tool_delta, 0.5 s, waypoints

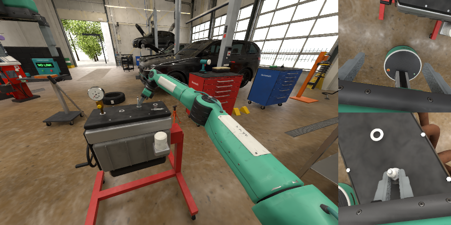R -193 298 680, -57 82 -3, -4 0 100, 16. L -401 0 363, 0 100 0, 95 0 32, 110. Camera 336, 0 47 88, 100 0 0

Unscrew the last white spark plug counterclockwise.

R498497493473500539521 L500501500500500500500
